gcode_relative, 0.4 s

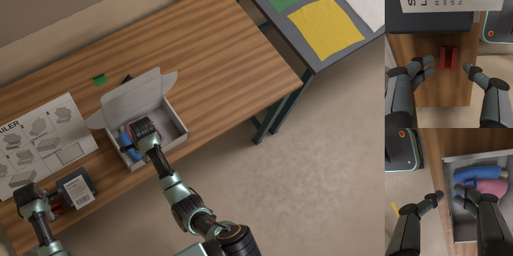R 561 -192 932, 0 7 -100, 100 0 0, 17, tips 0 -18 145, 12 17 147, -12 16 147. L 552 197 866, -1 -7 -100, -100 1 0, 51, tips 0 35 146, 12 -34 147, -12 -34 147. Base. Camera 66 -30 2476, 30 -23 -93, -49 -87 6

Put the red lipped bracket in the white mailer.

T1 G91 G1 X0.0 Y0.0 Z0.0 A0.0 B0.0 C0.0 S17.4
T2 G91 G1 X0.1 Y-0.2 Z-34.1 A0.3 B-0.1 C-0.5 S51.6
